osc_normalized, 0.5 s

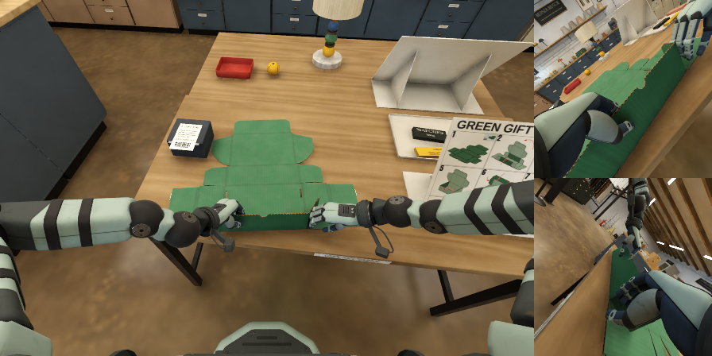R 414 -144 34, 8 36 -93, 21 90 37, 22, tips 13 20 105, 17 59 105, 4 52 104, -10 53 101. L 420 69 48, 1 -30 -95, -95 29 -10, 0, tips 16 -37 102, 18 -48 104, 4 -43 104, -11 -39 101. Base. Head 0 54. Camera 121 -6 663, 59 0 -81, 0 -100 0

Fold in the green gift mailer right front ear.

[-0.016, -0.034, 0.011, 0.013, 0.026, -0.021, 0.37, -0.001, 0.007, 0.000, 0.000, -0.014, 0.000, -0.009, 0.031, 0.008, -0.008, 0.022, 0.001, 0.063, 0.053, 0.036, 0.008, -0.030, 0.031, 1.00, 0.005, -0.005, -0.006, 0.000, -0.017, 0.012, 0.000, -0.015, 0.015, 0.005, 0.016, -0.007, 0.000, 0.000, 0.002, 0.000, 0.000]
